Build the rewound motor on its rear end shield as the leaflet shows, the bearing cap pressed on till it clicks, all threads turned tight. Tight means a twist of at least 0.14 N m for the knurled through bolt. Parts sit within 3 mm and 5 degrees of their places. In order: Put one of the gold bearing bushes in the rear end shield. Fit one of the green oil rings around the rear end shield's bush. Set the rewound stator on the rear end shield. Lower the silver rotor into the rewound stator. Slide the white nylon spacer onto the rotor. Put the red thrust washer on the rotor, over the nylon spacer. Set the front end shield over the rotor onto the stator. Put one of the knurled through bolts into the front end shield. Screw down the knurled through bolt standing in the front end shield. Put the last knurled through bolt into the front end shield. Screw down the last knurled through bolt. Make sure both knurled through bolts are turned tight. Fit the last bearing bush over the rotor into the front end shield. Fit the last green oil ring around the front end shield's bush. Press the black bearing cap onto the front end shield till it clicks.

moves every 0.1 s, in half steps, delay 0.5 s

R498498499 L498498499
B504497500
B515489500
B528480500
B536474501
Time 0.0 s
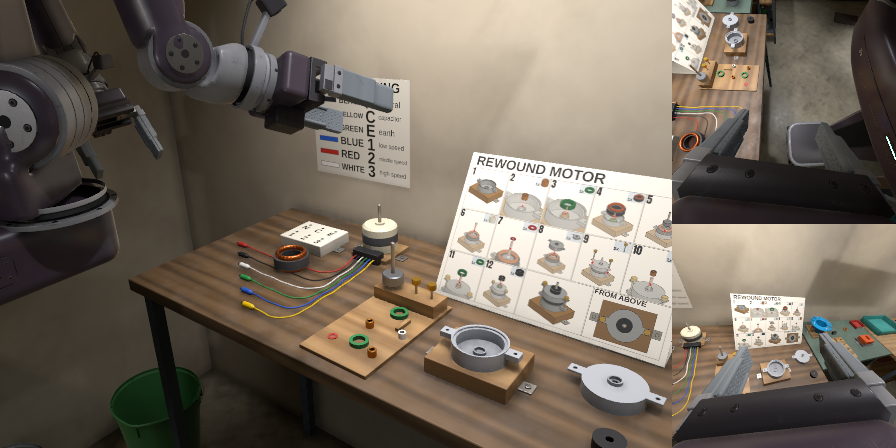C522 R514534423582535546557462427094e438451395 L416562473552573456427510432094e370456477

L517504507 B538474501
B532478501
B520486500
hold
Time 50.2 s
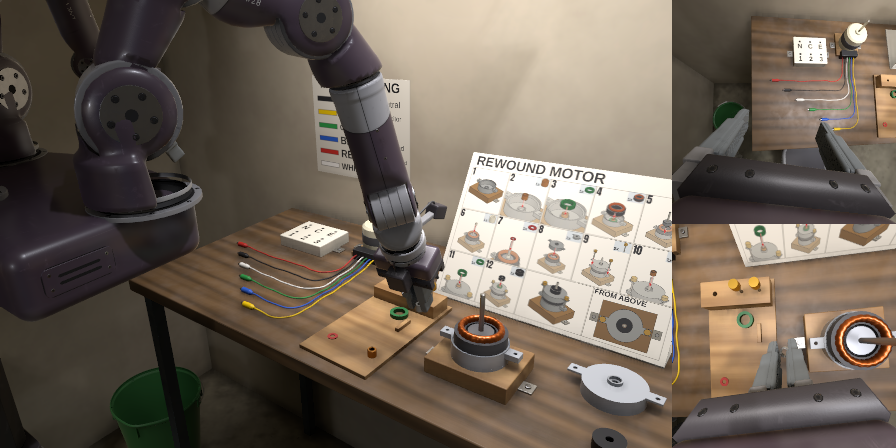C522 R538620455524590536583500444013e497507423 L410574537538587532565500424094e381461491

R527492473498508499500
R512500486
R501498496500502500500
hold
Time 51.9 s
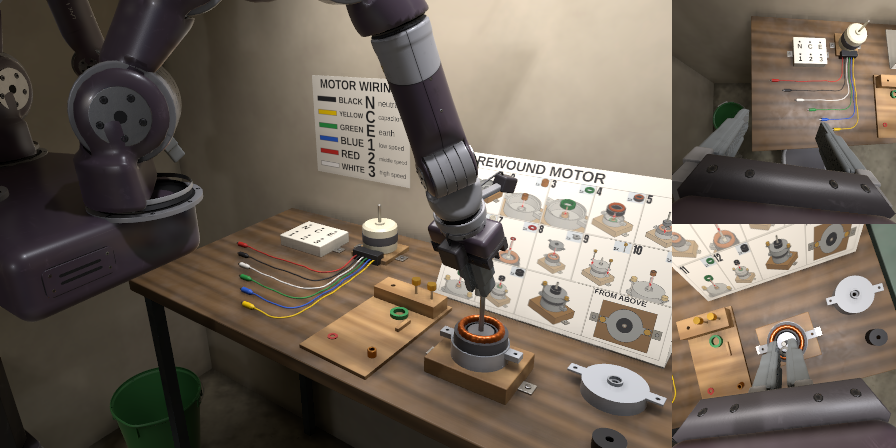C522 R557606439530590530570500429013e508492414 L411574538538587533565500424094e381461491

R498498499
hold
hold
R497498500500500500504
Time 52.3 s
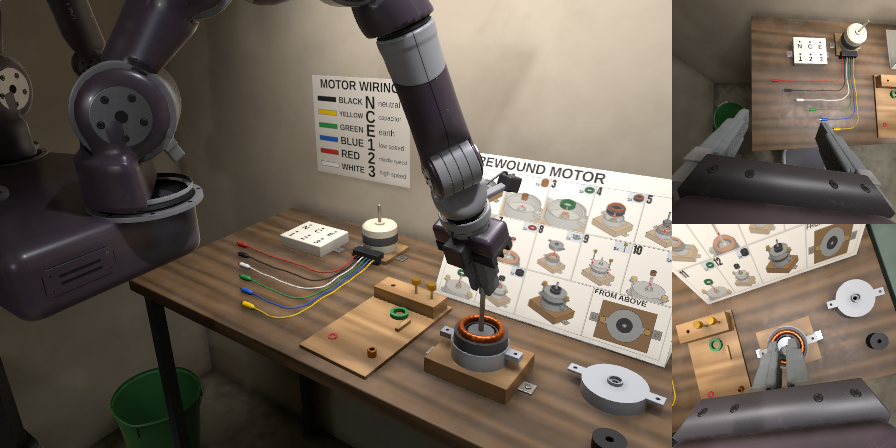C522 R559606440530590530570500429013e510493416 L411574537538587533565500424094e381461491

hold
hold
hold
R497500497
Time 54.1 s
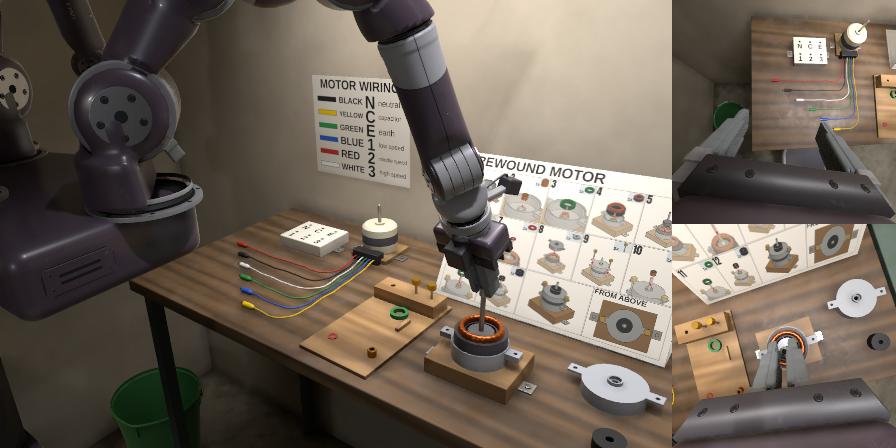C522 R559607440530590530570500429013e510494416 L411574537538587533565500424094e381461491

R498504499
R498524499
R498544499
R498556499
R498554499
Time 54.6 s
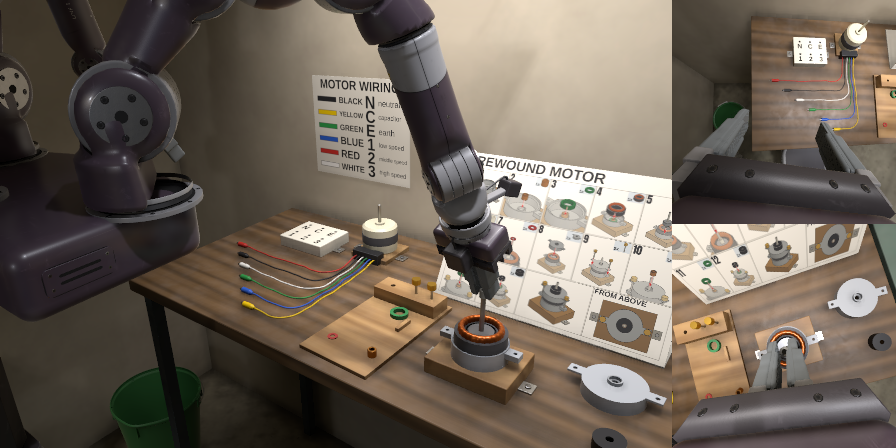C522 R559608441530590530570500428013e510495416 L411574537538587533565500424094e381461491

R498540499
R498522499
R498508499
R496502499501500498510
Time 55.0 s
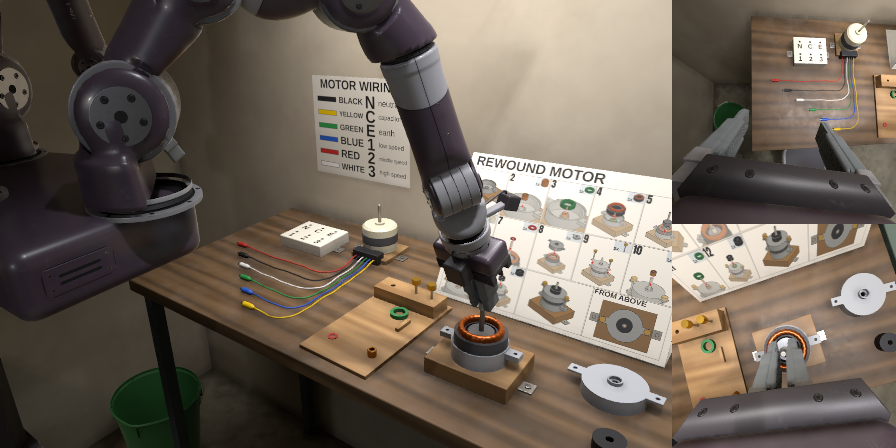C522 R559616441530591530570500429013e511503416 L411574538538587533565500424094e381461491

R497498500501500498504
R498498499
hold
R498490499
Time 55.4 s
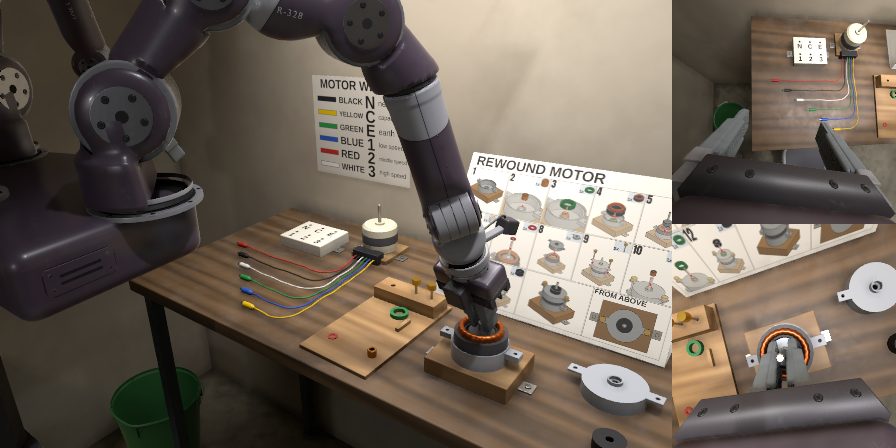C522 R559623441530590530570500429013e511509416 L411574537538587533565500424094e381461491

R497464500
R494434500499500502520
R489410504499498502500
R479398506497494503500
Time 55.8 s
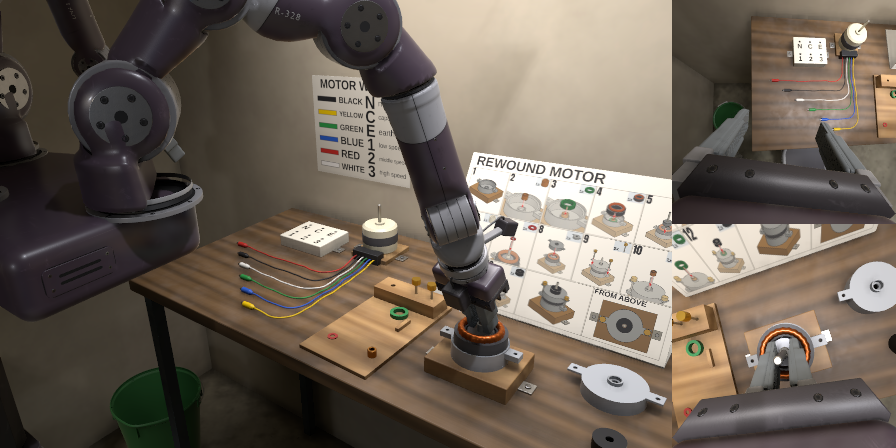C522 R559623441531590531570500429017e511509416 L411574537538587533565500424094e381461491

R465404512495488506500
R450420517492484506500
R436448524491480508500
R424474526488476511500
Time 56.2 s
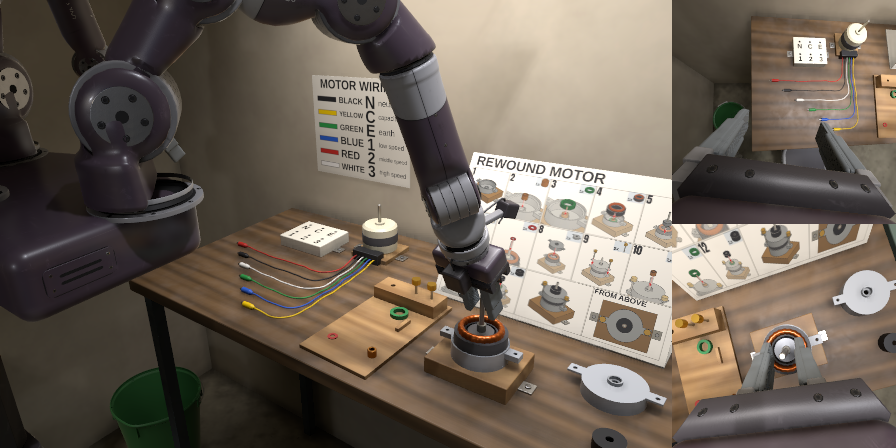C522 R559611441530590530570500429037e509497416 L411574537538587533565500424094e381461491

R410504530484470512500
R403530532484468512500
R403550532484468510500
R407560530484470510500
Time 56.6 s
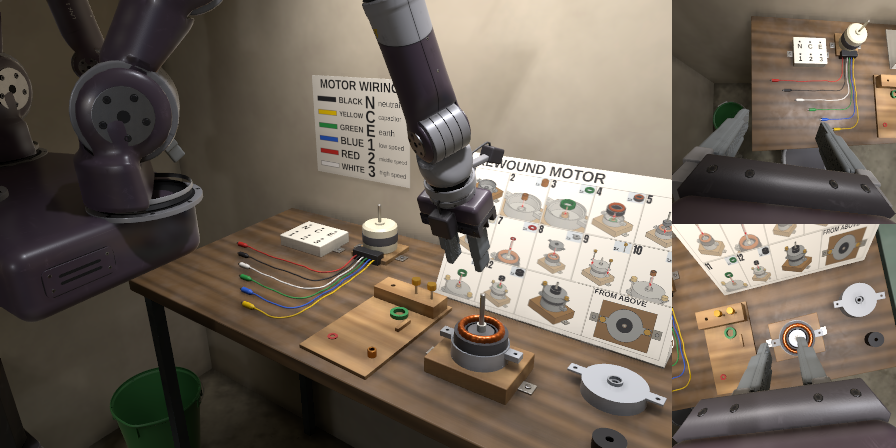C522 R549594445524593528577499437037e504479419 L411574537538587533565500424094e381461491

R411566529483470507500
R417572525483472507500
R422576525485474505500
R426580523486476504500
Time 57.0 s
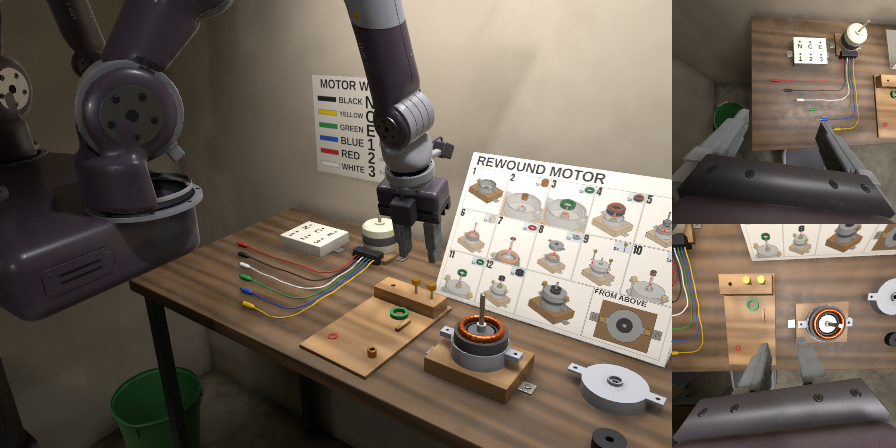C522 R530600452511597520589499455037e501479429 L411574538538587533565500424094e381461491

R431582522486476504500
R438580520487478502500
R454570516492484501500
R470552511496490502500
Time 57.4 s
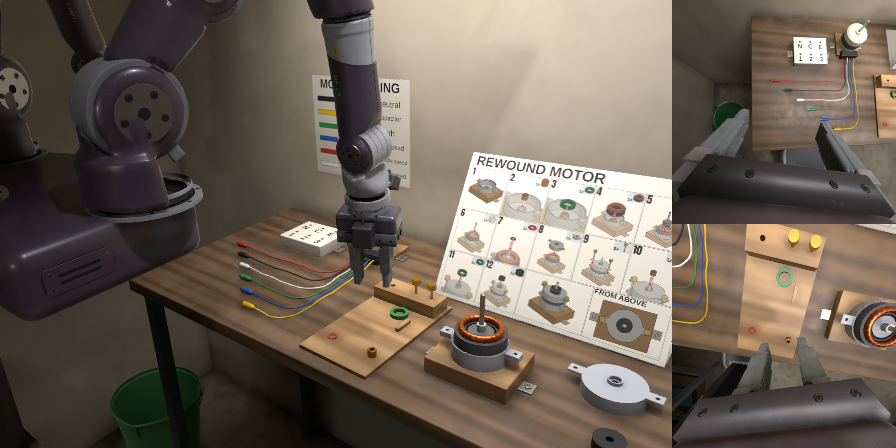C522 R515613457504599510596499473037e499487439 L411574538538587533565500424094e381461491

R486528504
hold
R501498498501500498500
hold
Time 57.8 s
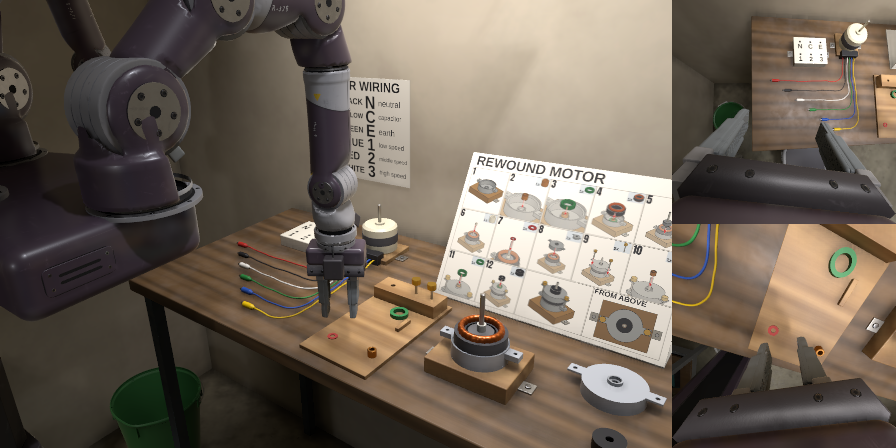C522 R500633463501600499600499490037e493507456 L411574538538587533565500424094e381461491

hold
R500498500500500500488
R498504499
R498508499
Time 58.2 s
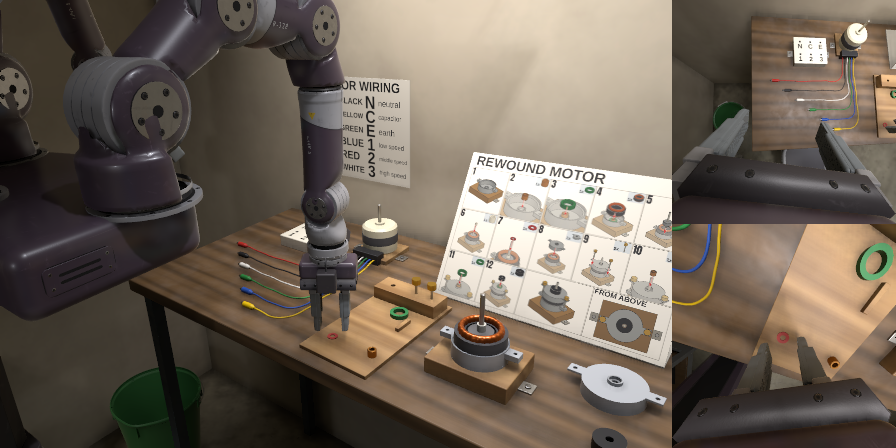C522 R498637464500600499600500492037e492510458 L411574538538587533565500424094e381461491

R497510500
R497510500
R498510499
R500510497
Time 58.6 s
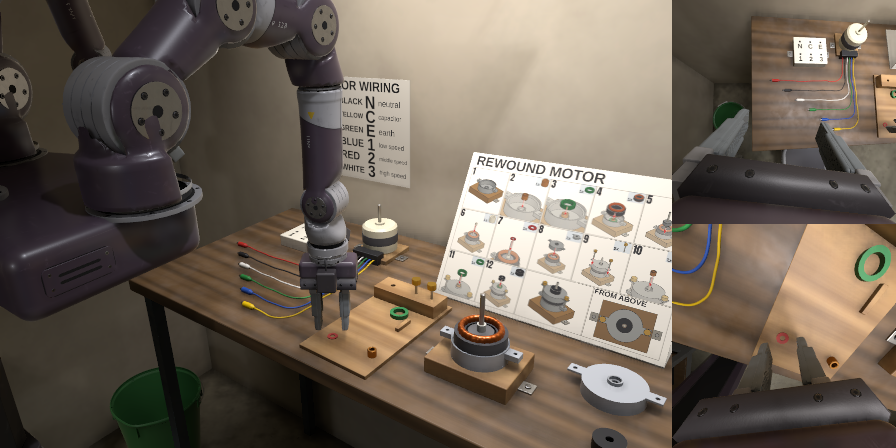C522 R498637464501600499600499492025e492511458 L411574538538587532565500424094e381461491

R500510497
R498508499
R500506500
R500506500
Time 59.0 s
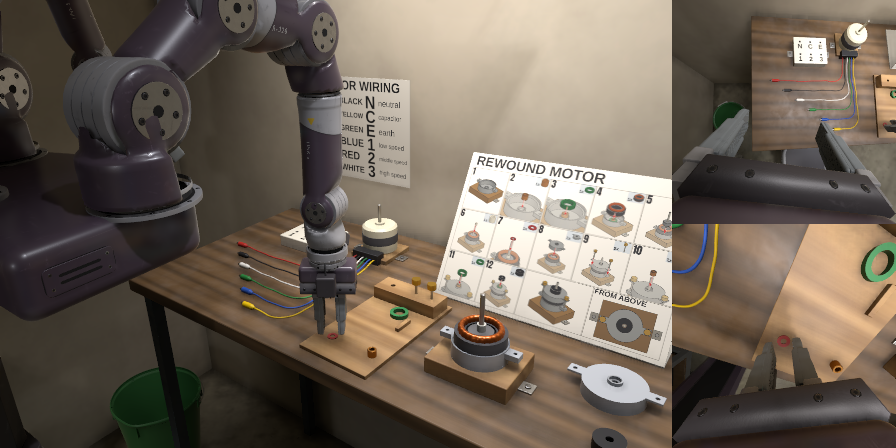C522 R498639464501600499600499492025e492513458 L411574538538587533565500424094e381461491

R500506497
hold
R498502499
hold
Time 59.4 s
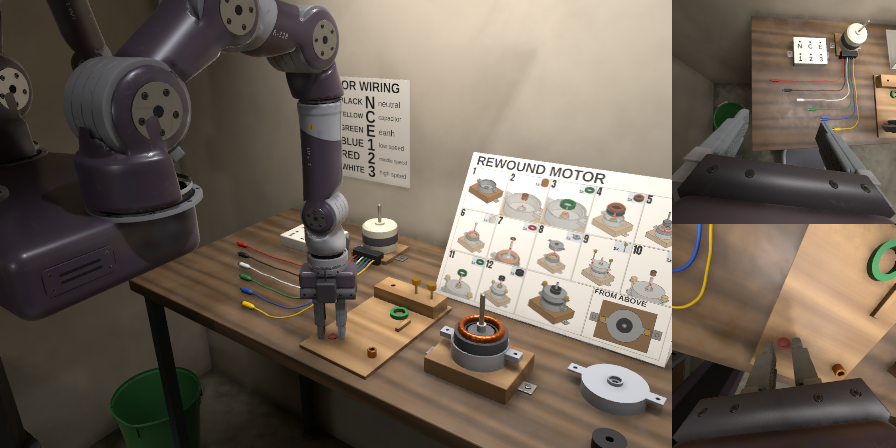C522 R498642464501600499600499492025e492515458 L411574538538587533565500424094e381461491

R498498499
hold
hold
hold
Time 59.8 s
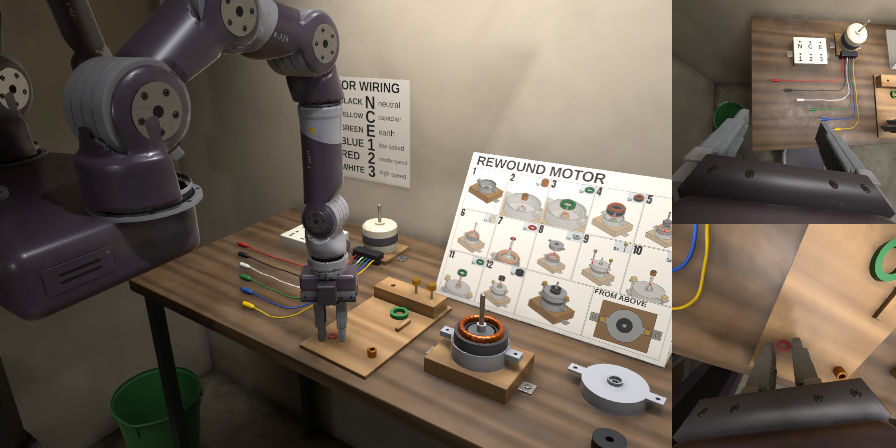C522 R498643464501600499600499492025e492516458 L411574538538587532565500424094e381461491

hold
hold
R500500497
R500500497500500500490
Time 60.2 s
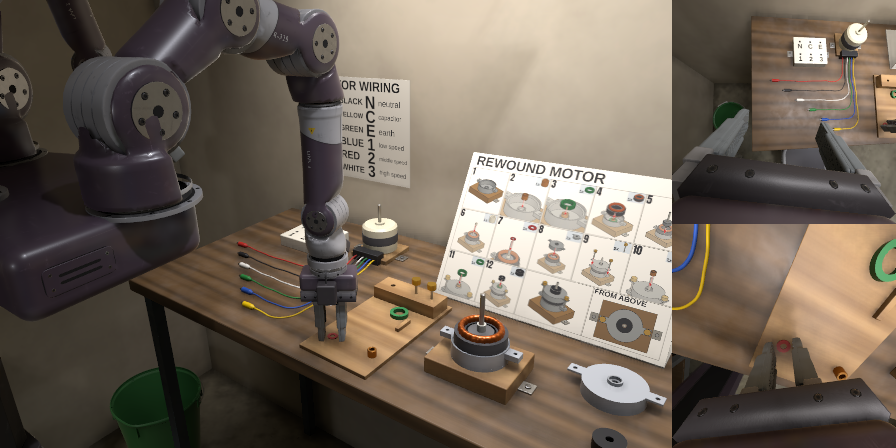C522 R498642464501600499600499492025e492516458 L411574538538587532565500424094e381461491

hold
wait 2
R498500499
hold
hold
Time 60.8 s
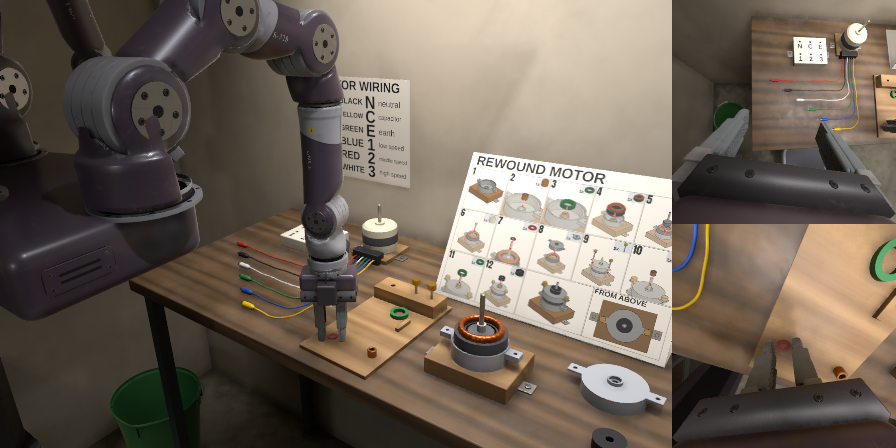C522 R498643464501600499600499492017e492516458 L410574538538587533565500424094e381461491

R507480495503502500500
R519458490506506500500
R541444480514512499500
R560438470520518499500
R573438465521522497500
R580442464517522496500
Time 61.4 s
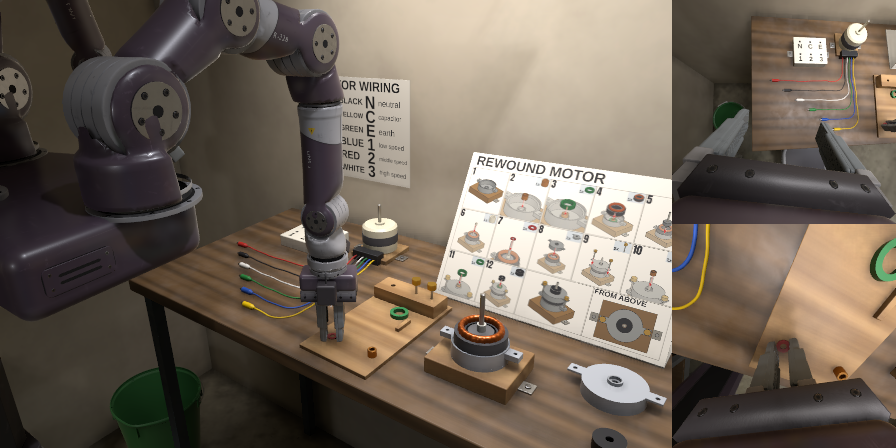C522 R498641464501600499600499492017e492515457 L411574538538587532565500424094e381461491

R584446462512524495500
R584448462508524497500
R584450459503524500500
R585450458496524502500
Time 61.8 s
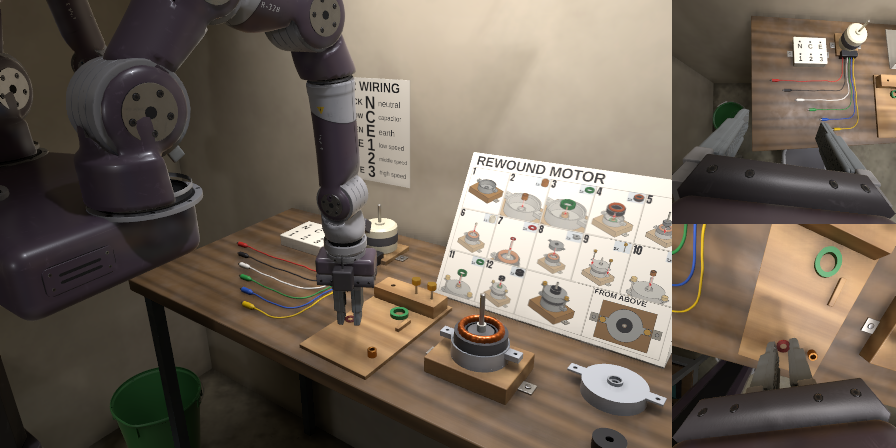C522 R510628458503599512598500480017e495504440 L410574537538587532565500424094e381461491

R574460461492520503500
R559470466490518505500
R553474470488516505500
R559474464483518507500
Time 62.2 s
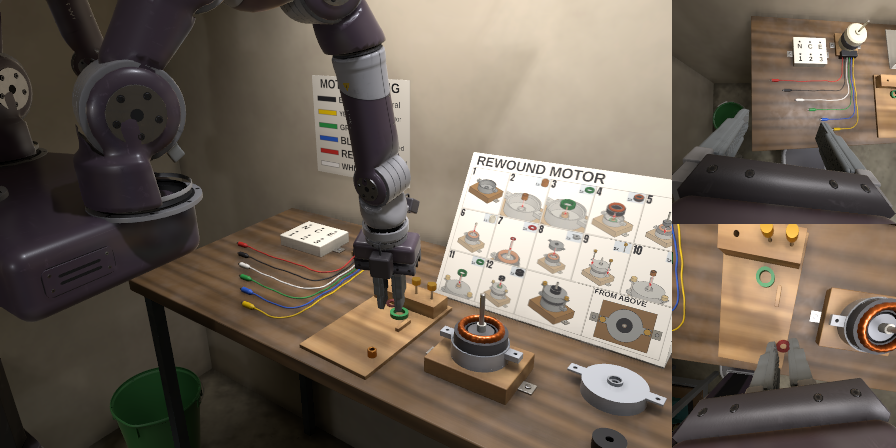C522 R529617450507598518593500463017e504495429 L411574538538587532565500424094e381461491

R564474458481520510500
R551488463483516507500
R534504476488510505500
R516508490495506503500
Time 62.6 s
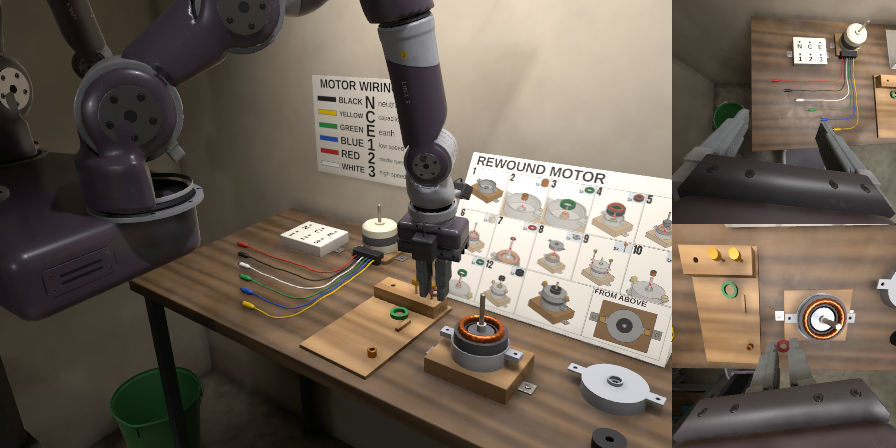C522 R541610443506599512588501452017e514489427 L411574538538587533565500424094e381461491

hold
hold
R496498499
hold
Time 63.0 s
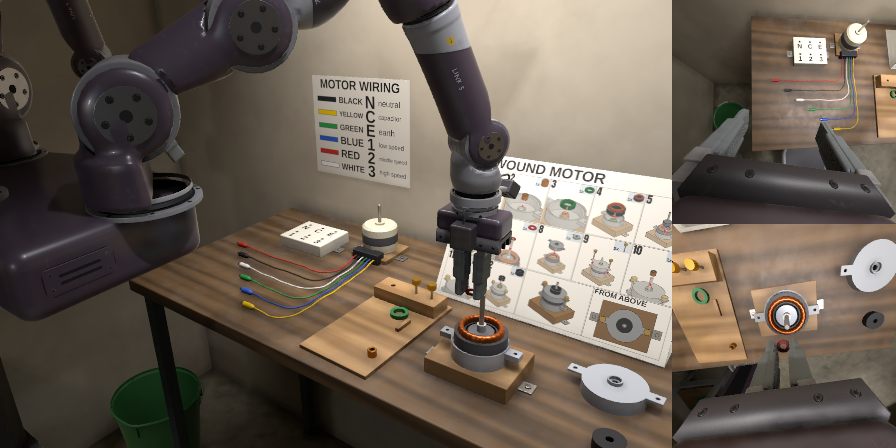C522 R553607435501600501581500441017e517490424 L411574537538587533565500424094e381461491

hold
R500498503
R502498507
R503498508
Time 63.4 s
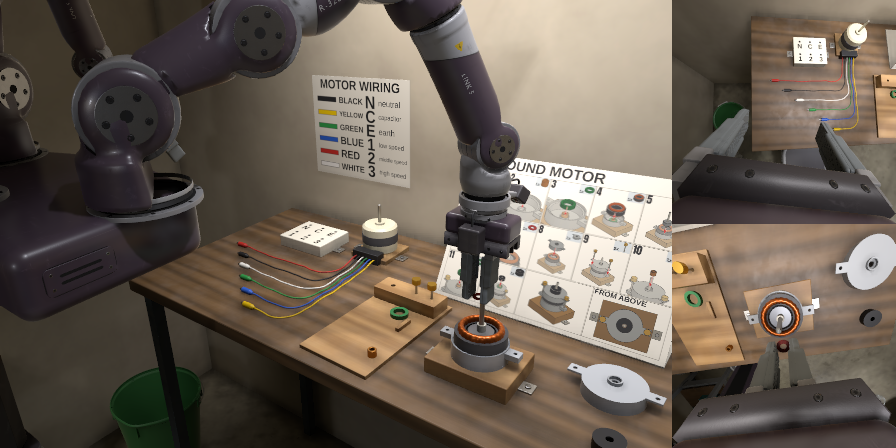C522 R555608434499600499580500440017e518493423 L411574537538587533565500424094e381461491

R503500508
R503500508
R503498508
R503498508
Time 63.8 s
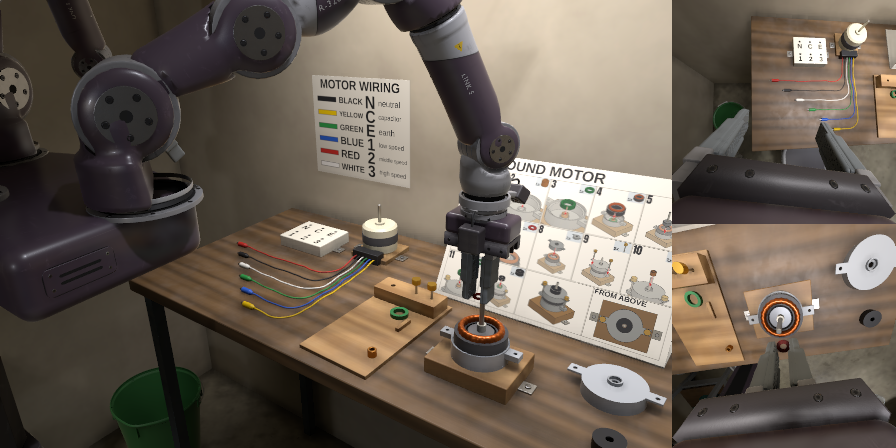C522 R555608435499600499580500440017e518493424 L411574537538587533565500424094e381461491

R505498510
R505498510
R502502507
R499508502
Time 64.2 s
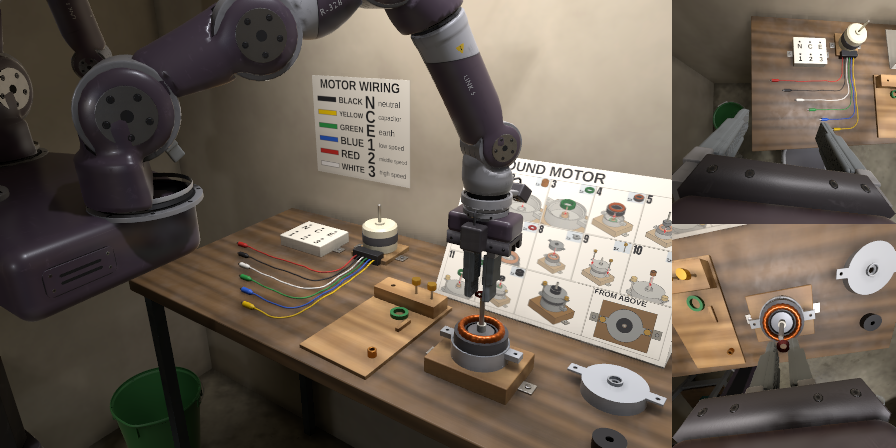C522 R556608437499600499580500440017e518494425 L411574537538587533565500424094e381461491

R498510499
R498506499
R497502500
hold
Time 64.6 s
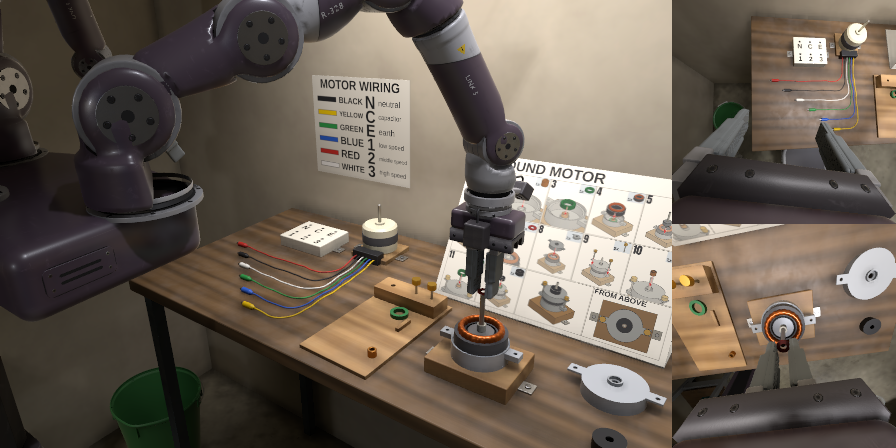C522 R558608439499600499580500440017e518495426 L411574537538587533565500424094e381461491

hold
R498498499
R498506499
R498524499
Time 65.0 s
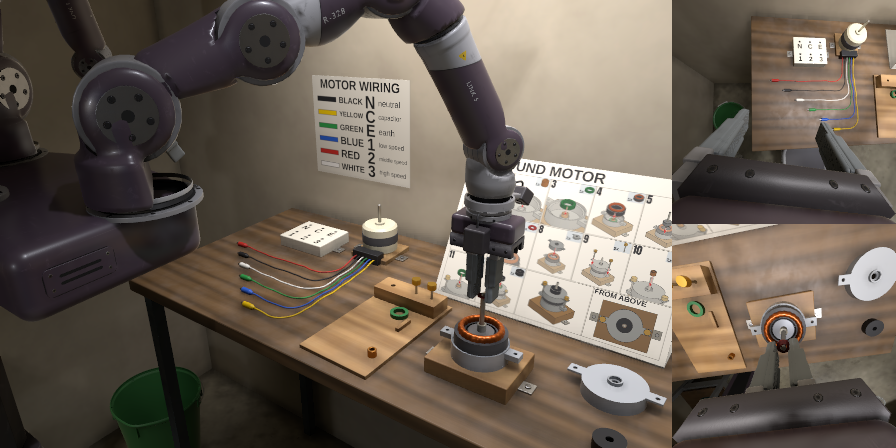C522 R558610439499600499580500440017e519497426 L411574537538587533565500424094e381461491

R498538499
R498544499
R497540500
R497528500
R498514499
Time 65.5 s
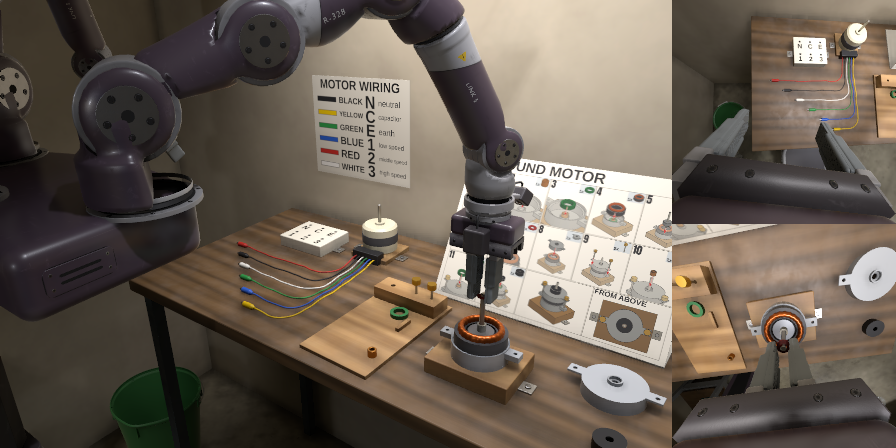C522 R558611439499600499580500440017e520499426 L411574537538587533565500424094e381461491

hold
R498498499498500499506
hold
R497498500
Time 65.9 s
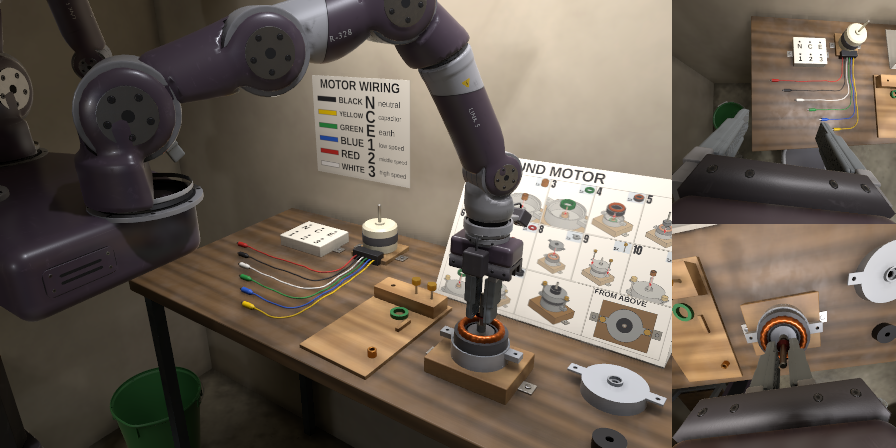C522 R558621439499600499580500440017e522506427 L411574537538587533565500424094e381461491

hold
R498484499
R498456499
R501426498503500500516
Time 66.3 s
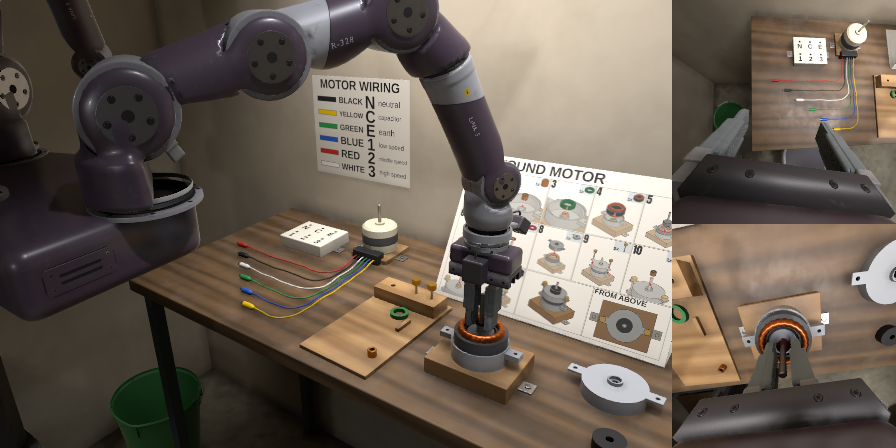C522 R558622439500600498580499440023e522506427 L411574537538587533565500424094e381461491

R507402495504502498500
R515398492505504497500
R528406490508504494500
R543428484512506492500
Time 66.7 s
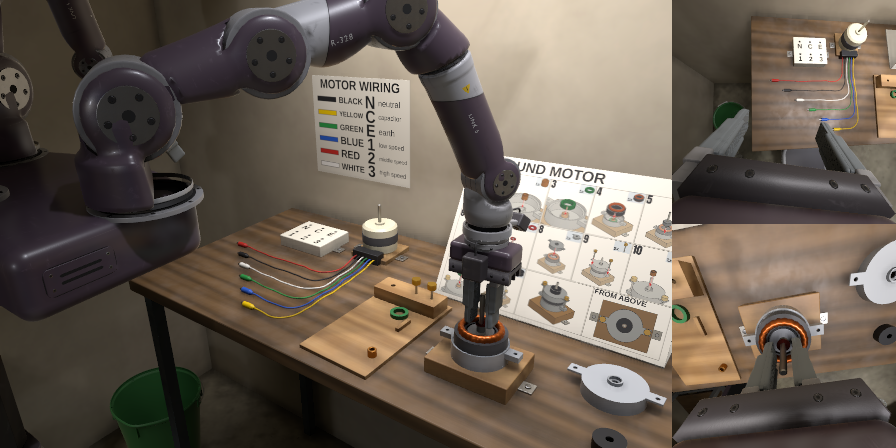C522 R558618439500600498580499440023e521503427 L411574537538587533565500424094e381461491

R554460481516510488500
R566494476519512485500
R576524471521514482500
R580548469523514480500
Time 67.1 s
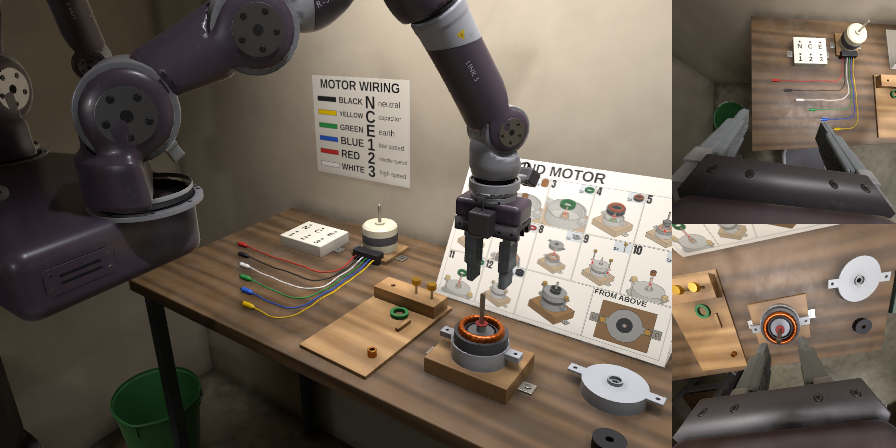C522 R561598438503600503579499438039e516488422 L411574537538587533565500424094e381461491

R580566469523514477500
R576578471520514477500
R570584471518512479500
R566588473517512478500
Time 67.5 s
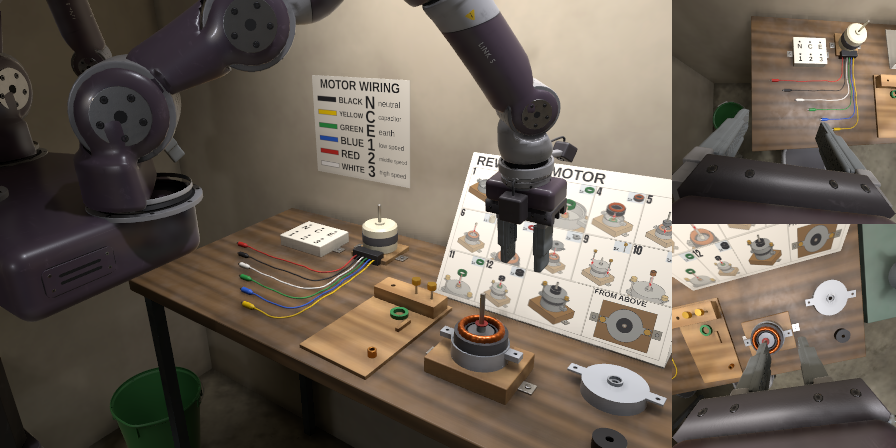C522 R575595433514598516573500432039e519490415 L411574537538587532565500424094e381461491

R561590476516512479500
R553584480513510482500
R537570485510508485500
R524548491506504490500
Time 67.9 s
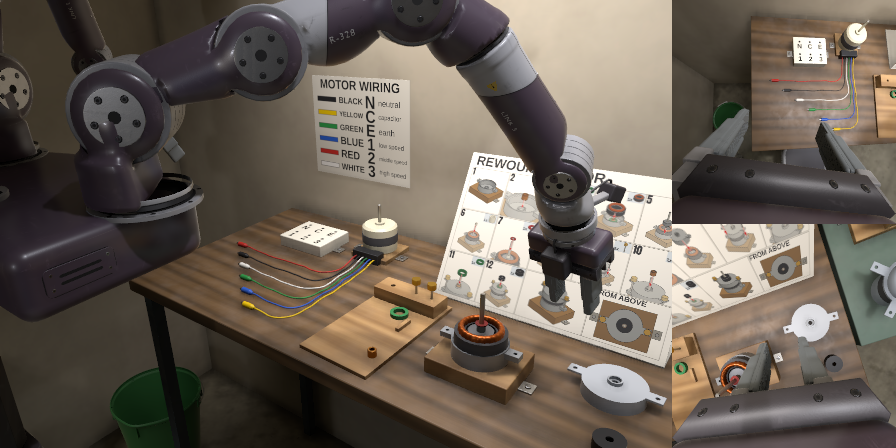C522 R590609427528592526567501426039e525503409 L411574537538587533565500424094e381461491

R508522497
hold
R497498500
hold
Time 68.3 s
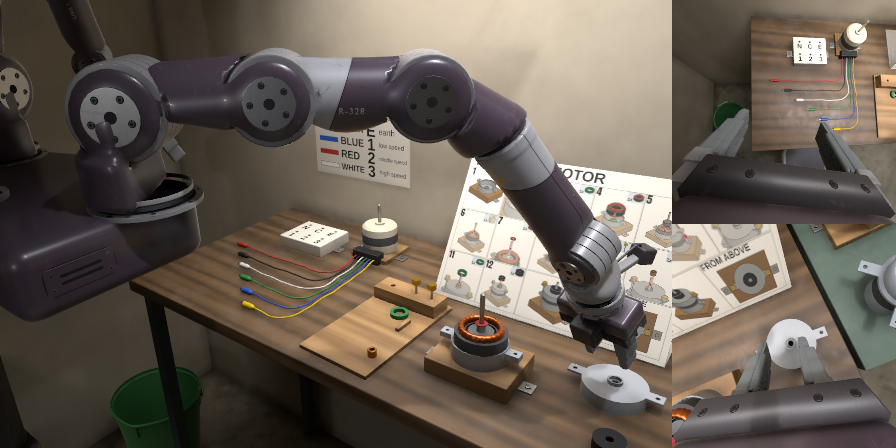C522 R603629422542584534562501421039e529532402 L411574537538587533565500424094e381461491

hold
hold
hold
hold
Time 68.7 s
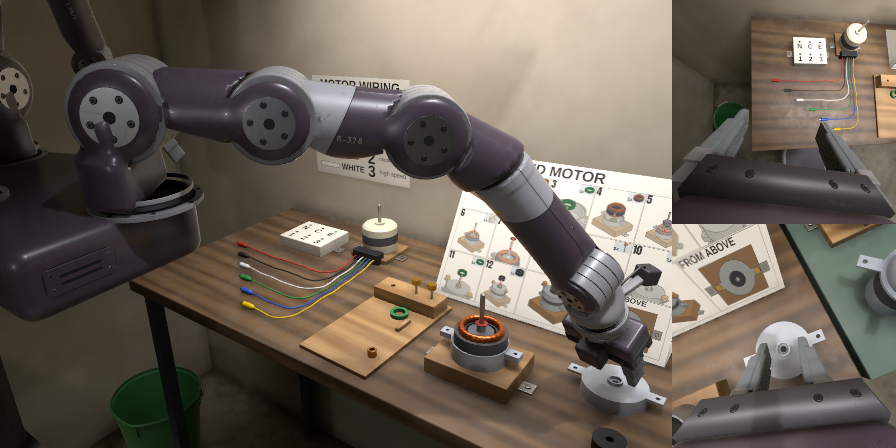C522 R605632422544583534561500421039e528537402 L411574537538587533565500424094e381461491

hold
R496498502500500500488
R496502505
R495506506
R498508506
R499506504
R502506504
